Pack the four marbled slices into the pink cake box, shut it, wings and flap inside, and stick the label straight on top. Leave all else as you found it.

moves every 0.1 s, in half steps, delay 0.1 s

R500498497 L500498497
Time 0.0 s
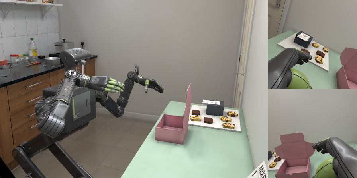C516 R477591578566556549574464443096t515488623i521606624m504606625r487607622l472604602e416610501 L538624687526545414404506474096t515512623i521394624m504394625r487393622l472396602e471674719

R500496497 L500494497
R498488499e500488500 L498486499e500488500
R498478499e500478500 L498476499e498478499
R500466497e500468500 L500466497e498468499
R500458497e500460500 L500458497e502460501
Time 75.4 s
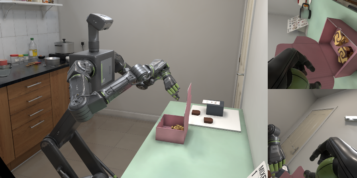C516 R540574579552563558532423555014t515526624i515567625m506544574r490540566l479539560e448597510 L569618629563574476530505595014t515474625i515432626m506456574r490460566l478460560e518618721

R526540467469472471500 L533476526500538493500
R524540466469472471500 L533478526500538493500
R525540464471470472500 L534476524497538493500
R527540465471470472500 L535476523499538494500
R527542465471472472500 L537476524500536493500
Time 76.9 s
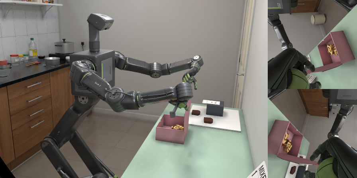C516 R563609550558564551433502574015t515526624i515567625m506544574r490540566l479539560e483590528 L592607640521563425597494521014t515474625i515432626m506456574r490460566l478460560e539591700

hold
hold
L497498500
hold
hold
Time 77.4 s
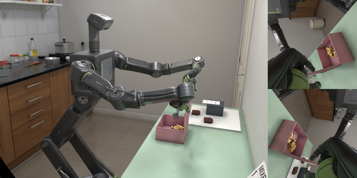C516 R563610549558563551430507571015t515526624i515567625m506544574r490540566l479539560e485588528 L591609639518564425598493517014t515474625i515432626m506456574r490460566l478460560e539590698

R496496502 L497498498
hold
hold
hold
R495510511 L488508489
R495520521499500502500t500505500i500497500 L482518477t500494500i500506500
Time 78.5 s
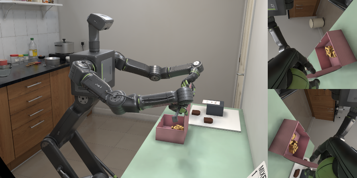C516 R564617555558564551430507571009t515531624i515565625m506544574r490540566l479539560e483594529 L588615631518564425598493517004t515467624i516440625m506456574r490459566l478461560e538596696

Rt500503500i500498500m500500499r500500499 Lr500501500
Rt501506499i501495499m500500498r500500498l500500498
Rt500501500i500499500m500500501r501500500l501500500 Lt500494500i500504500
Rt500504499i500496499m500500499r500500499l501500500 L496498502t500493499
Rt500507498i501493498m500500497r500500497l500500498 Lt500493499i501505500
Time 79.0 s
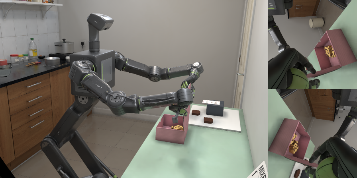C516 R564618556558564551430507571002t516535624i516560625m506543573r490540565l479539559e483595530 L587616630518564425598493517002t515466625i516440626m506456574r490460566l478461560e538597696

Rt500509497i501491497l500500497 Lt500495500i501505500
Ri501494498m500500497r500500497 Li501505500
Rm500500497r500500497l501501498 Lt500499500i500502500
Rt501504499m500500497l501501498 Lt501496498i501505498r500500499l501499499
Rm500500497r500500497l500501498 Lt501491496i501508496m500500497r500500497l501499498
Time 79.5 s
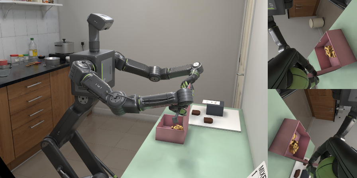C516 R564618556558564551430507571000t515540622i517555623m506544568r490540560l479540555e484595530 L587616630518564425598493517000t515461625i516444626m506456574r490460566l478461560e538597696

R496498502499502502500t501505499m500500497l500500498 L497498500501498498500t501489496i501511496l501500497
R491498506497512505500i501495499m500500497r500501498l500500498 L490496500504488501500m500500497r500500497l501500497
R483496510497524508500l500501498 L482496502508476506500t501491497m500500497r500500497
R475496514496530509500t501506498m500501498r499501499 L474496502510470507500m500500497r500500497l500500498
R477496515496532512500i500495499r499501499l500501499e456512472 L473494500510466507500m500500497r500500497l500500498
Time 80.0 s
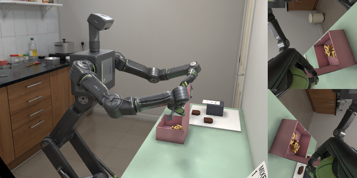C516 R562618557561568542439506579000t516540623i517554623m506544564r490541557l478541552e479597527 L586617630525568431596494529000t515460624i516446625m506456570r490460562l479461556e536600700

R478496517496534512500t500507498e461508475 L474496499510466507500
R482496519496534512500t501508497r500501499e467508481 L475498497509466509500t501490496m500500497r500499497l500499498
R483498520499536512500t501509497i501495498r500502499 L476498495506466509500
R483498520500536510500 L476496493504466508500i501507497m500500497l500499498
R485496521501534508500 L474498492504464508500m500500497r499499499
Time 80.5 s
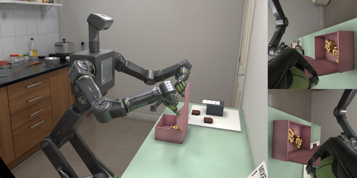C516 R557618561563575519468503595000t516539623i517553624m506545563r490543556l478542551e468600520 L580617630540575447582497558000t515461624i517448625m506456565r491460558l479460553e531607709

R487496522503534510500 L475498490504464508500
R488498524502536511500 L476498488504464508500
R490498525500536510500 L476498485504466508500m500499499r500499499l500499499e494502513
R492500526501536508500 L476498485503466510500
R493500527503536510500 L479498485503464510500
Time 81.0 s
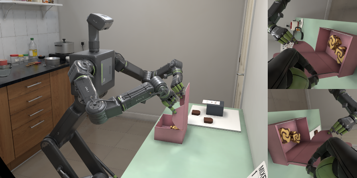C516 R554618566559581499501501600000t516540623i517553624m506545563r490543556l478542551e462601517 L574616627549580466558499582000t515460623i517447625m506455563r490458557l478459551e527610714

R495500528503536510500 L479500481504464508500r500498499
R498500528501536508500 L482500477504464508500
R502500528501536508500 L483500476501464508500
R505500531503536507500 L486498475501464508500
R506500529504534505500 L488500475501468506500
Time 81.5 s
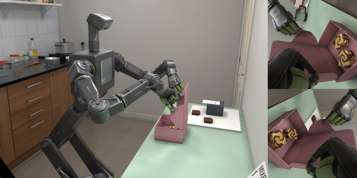C516 R554618573549585481535500594000t516540623i517553624m506545563r490543556l478542551e464600518 L570617622551585486526500596000t515460623i517447625m506455562r490457556l478458551e528611711

R505498523504530505500 L489498477500472503500
R502498514502518504500 L492498487500482503500
hold
hold
L497498500
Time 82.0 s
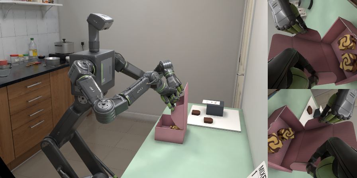C516 R554618577543587475551500586000t516541623i517553624m506545563r490543556l478542551e469602521 L568617618550586495509500600000t515460623i517447625m506455562r490457556l478458551e529612706

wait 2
R484508508493496490500t501510497i501493498 L483508507499500487500t502488496i502509496
R469520512486494478500i501492497 L468518514498500474500i502510496
R461528514485494472500 L460526518498502469500t501488496
R462532512484494471500t501510496i501491496 L460532516496504468500
R463538511485492470500 L462536515494508467500
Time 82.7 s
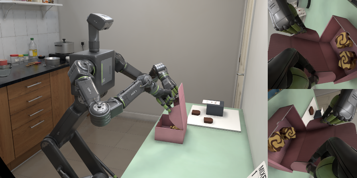C516 R550622579556578470547500588000t516541623i517553624m506545563r490543556l478542551e463605520 L563620621563577494510500600000t516459623i517447625m506455562r490457556l478458551e524616712

R465540507485490470500 L465540515494510467500
R468542504485488470500 L470542515495512469500
R473542500486484471500 L474542516496516470500
R477538498490482476500 L481540516494518474500
R482532497492482480500 L486532512495518479500t501491497i501508497
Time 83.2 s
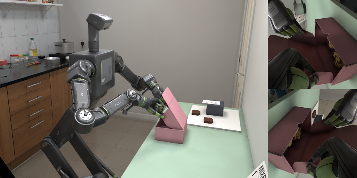C516 R541632580578554469537500593000t516541623i517553624m506545563r490543556l478542551e445613518 L555630624583554483520500598000t516459623i517447625m506455562r490457556l478458551e509624726

R490518497 L491518509498510489500t500497499i500503499
R496504499498496496500 Lt500501500i500499500
R500498500 Lt500503500i500497500
L500498500500500500500t500505500i500495500
Lt500512500i499489500m500501505r500502504l500502504
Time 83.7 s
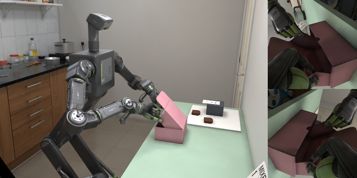C516 R539636580586545475528500596000t516541623i517553624m506545563r490543556l478542551e438613516 L554634625586545475528500596000t515461624i517445625m506455562r490457556l478458551e504623732

Lt500513500m500501504l500501503
Lt500508500m500501507r500502506l501502506
L499498502t500502500
Lm500499504r500500504l500500503
Lm500499503r500500502l500500502
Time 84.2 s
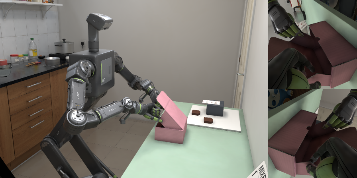C516 R539636580586545475529500596000t516541623i517553624m506545563r490543556l478542551e438613516 L554634625586545475528500596013t515474624i516434625m507457570r490459562l479461557e504623732

Lm500500502r500500502
L496498502m500500502r500500502l501500501
Ll501500501
L490496503m500500502r500501501
L466488510
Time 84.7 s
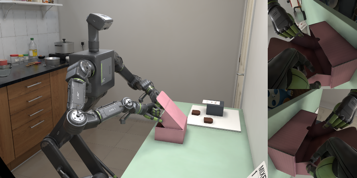C516 R539636580586545475529500596000t516541623i517553624m506545563r490543556l478542551e438613516 L553634626586545475528500596013t515473624i516434625m507456573r490459565l479461559e503623733

L444482517497500500500t500501501i499499501
L454476509488498506500
L476472500475498514500
L484466491465498519500
L484460488459496523500
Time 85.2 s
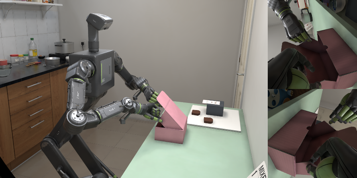C516 R539636580586545475529500596000t516541623i517553624m506545563r490543556l478542551e438613516 L544629627583547471527511596015t515474625i515433626m507456574r490460566l479461559e498624736

L481456489457496526500
L481456489455496525500
L483456490455496525500
L483456490455496525500
L481458489457496523500
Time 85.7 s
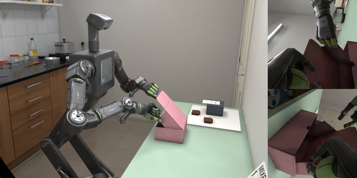C516 R539636580586545475529500596000t516541623i517553624m506545563r490543556l478542551e438613516 L539618623573550454516553583015t515474625i515433626m507456574r490460566l479461559e488631734

L481458489457494523500
L481458489455494525500
L481460489455496525500
L484460488457496523500
L486462488457496523500
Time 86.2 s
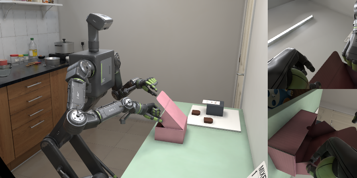C516 R539636580586545475529500596000t516541623i517553624m506545563r490543556l478542551e438613516 L533607619564543436496585553015t515474625i515433626m507456574r490460566l479461559e472643722

L496470485457496523500
L510482483458496524500
L518492481463496521500
L522498483471496516500
L514500490483498510500
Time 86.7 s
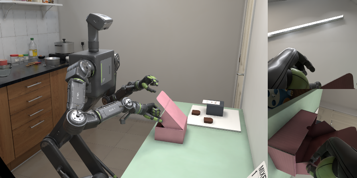C516 R539636580586545475529500596000t516541623i517553624m506545563r490543556l478542551e438613516 L534600614559528425475596516015t515474625i515433626m507456574r490460566l479461559e457649703

hold
hold
hold
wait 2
R500500503 L501498506
hold
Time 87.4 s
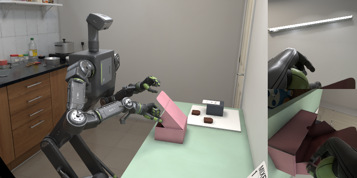C516 R539636580586545475529500596000t516541623i517553624m506545563r490543556l478542551e438613516 L535600613559525423471595509015t515474625i515433626m507456574r490460566l479461559e456650699

hold
R502500501
hold
L500502500
L507514493500500497500
L514526488498500496500
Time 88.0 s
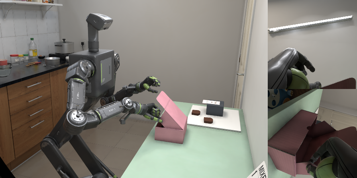C516 R539637580586545475529500596000t516541623i517553624m506545563r490543556l478542551e438613516 L536601612559525423472596509015t515474625i515433626m507456574r490460566l479461559e456650699

L516528487496500495500
L520526489498500496500
L523524492500500497500
Rt500507498i501493498 L521520495t500493500i501507500
R500498503t500502499i500498499 L511510498
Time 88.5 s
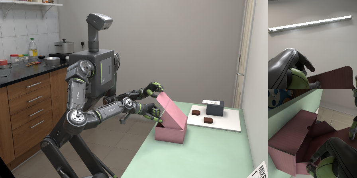C516 R539637580586545475529500596000t516541623i517554624m506545563r490543556l478542551e438613516 L541608609560522423475596507014t515474625i515433626m507456574r490460566l479461559e460650700

Rt500499500i500501500 Lt500494499i501508499
Rt500497500i499503500 Lt500494499i501507499
Rt500495500i499505500 Lt500495500i501506500
Rt500489501i499510501m500498503r500498503l501498502 Li500504500
Ri499508501m500499507r500499503l500499503 Lt500496500i500505500
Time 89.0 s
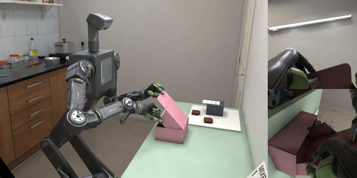C516 R539637580585545475529500596000t515537623i516558624m506545563r490543556l478542551e438613516 L542609609560522423475596508000t515464624i517444626m507456574r490460566l479461559e461650701

Rt500493501m500500506r500498506l500498506 Lt500495500i500501500
Ri500502500m500500503r500499504 Lt500497500
Rm500500502l500500503 Lt500495498i501509497m500500499
Rm500500502r500500502l501500502 Lt501488495i502512495m500500497r500500497l500500498
Rm500500502r500500502 Lt501482493i502514494
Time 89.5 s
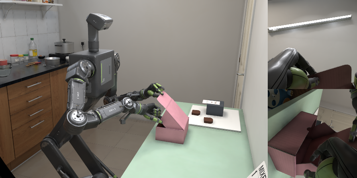C516 R539637580586545475529500596012t515528624i515566625m507543570r490541562l478540557e438613516 L542609609560522423475596508000t515464625i517449625m507456574r490460566l479461559e461650700

Rm500500502r500500502 Li502510496m500500497r500500497l501500497
R499498502m500500502r500500502l500500501 L500498503t501483494m500500497r500500497
Rm500500502 Lt502483494m500500497r500500497l501499498
R496496502m500500502 Lm500500497r500500497l500500498
R491494506
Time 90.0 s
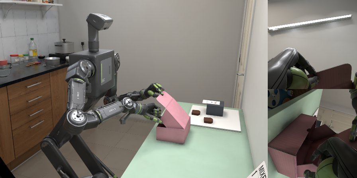C516 R539636580585545475529500596012t515528624i515566625m507543573r490541565l478539559e438613516 L542609609560522423474596508000t516461624i517449625m507456568r490460560l479460555e461650701

R466490513 Li502512495m500500497r500499497l500500498
R444486514499500502500
R446488486501500508500 Lm500500497l500499498
R466492454506500516500
R492494435507500525500 Lm500499498r499499499
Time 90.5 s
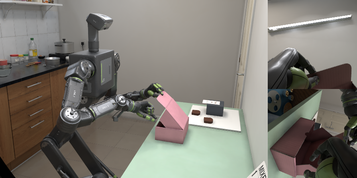C516 R529634579583549475529500596012t515528624i515566625m507543574r490541565l478539559e431610514 L542609609560522423475596507000t516461624i518448626m507456564r491459558l479460552e461650701

R514494429508500530500
R545490434509500529500t500487500i500513501 Ll500499499
R582488453511500530500t500480500i500520501 Lr500499499
R608486469512500531500
R616484474511500530500
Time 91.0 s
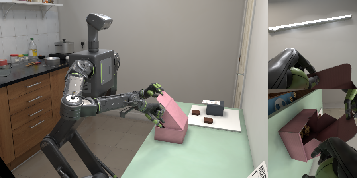C516 R541633561567571479529500596034t515513625i515582626m507543574r490541565l478539559e437593507 L542609609560522423475596508000t517461624i518448626m507455563r490458556l478459551e461650701

R615490486511498532500
R614498502512498535500
R599512533512500535500 L495504504498500496500
R575528568510502534500 L489514505496500488500
R557540589511502532500 L484522506496500482500
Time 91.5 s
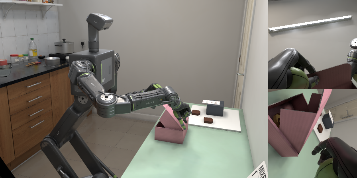C516 R570635564540591488528500596042t515507624i515586626m507543574r490541565l478539559e472594520 L541610609560520423477597507000t517461624i518448626m507455563r490458556l478459551e461650701

R544544597510500531500 L484524508494502481500
R537544597508500527500e579500593 L487526505494502481500
R535540589507502525500 L490526503494500481500
R522532569506502519500 L493528503493500483500
R502518546504500512500 L496528502494500484500
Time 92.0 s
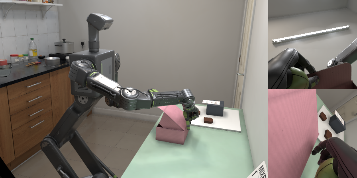C516 R580647589514599496529500596042t515507624i515586626m507543574r490541565l478539559e496595546 L538617610562505422494600502000t517461624i518448626m507455563r490458556l478459551e462649707

R491508523503500507500 L496528499496500482500
Ri501502499 L501532498496500482500
Rt501501500 L508534496498502486500
Rt502501500i502504500 L511530495499502492500t502489496i501515494r500499500
Ri503504500 L511526495
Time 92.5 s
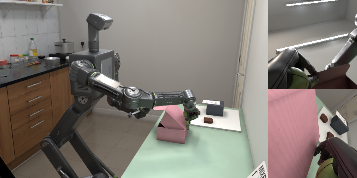C516 R580648593510599497530500596041t513507624i514583625m507543574r490541565l478539559e499595552 L538624610562492422510599497000t516459624i518448626m507455563r490458556l478459551e466648708

R493502503t503501500 L511524495e519502494
Ri503503500 L513522495500500500500t502487495i501513495
L518522496
L519518494
L522518493t505486495i502512495
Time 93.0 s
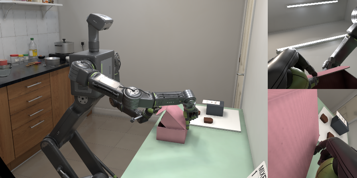C516 R580648594510599497529500596041t515509624i515586625m507543574r490541565l478539559e499596552 L541630609562490422512599496000t514462624i516448626m507455563r490457556l478459551e471649706

L519516494
Ri501501501
Rt503499501
hold
Rt502501500i501501500 Lt507484495i503517494
Rt501507500i500495500m500500499 L502500504505498511500t504492498i501509497
